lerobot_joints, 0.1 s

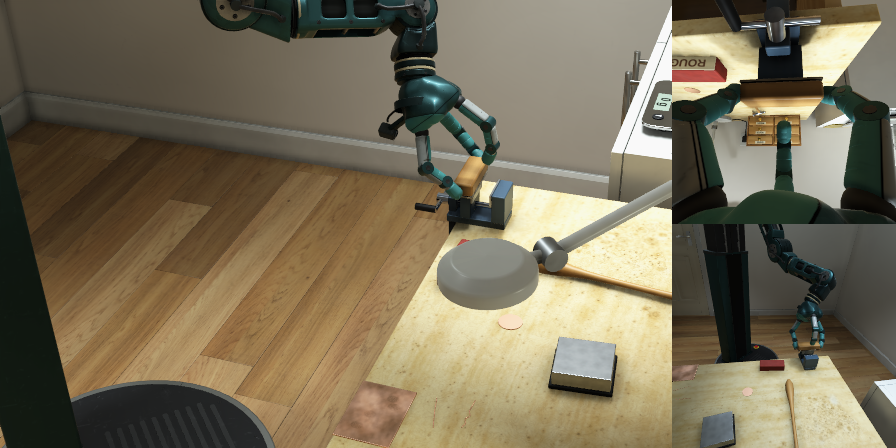R joints 11 30 53 -37 -91 -7, 568 -225 93, 45 -51 -73, 89 29 35, 66, tips 0 -58 152, 45 26 153, -13 7 145. Torso joints 747. Camera -126 -1471 913, 29 79 -54, 92 -38 -6
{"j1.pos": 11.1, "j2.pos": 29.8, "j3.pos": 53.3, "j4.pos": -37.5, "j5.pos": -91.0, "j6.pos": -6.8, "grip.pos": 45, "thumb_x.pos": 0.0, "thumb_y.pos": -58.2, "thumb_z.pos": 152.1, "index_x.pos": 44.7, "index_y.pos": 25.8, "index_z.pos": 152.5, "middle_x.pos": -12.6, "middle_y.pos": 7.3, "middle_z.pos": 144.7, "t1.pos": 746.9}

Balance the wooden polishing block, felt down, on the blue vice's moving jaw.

{"j1.pos": 11.1, "j2.pos": 29.9, "j3.pos": 53.0, "j4.pos": -37.4, "j5.pos": -90.8, "j6.pos": -6.7, "grip.pos": 43, "thumb_x.pos": 0.0, "thumb_y.pos": -59.2, "thumb_z.pos": 152.2, "index_x.pos": 45.8, "index_y.pos": 25.9, "index_z.pos": 152.5, "middle_x.pos": -13.5, "middle_y.pos": 7.2, "middle_z.pos": 144.7, "t1.pos": 746.8}
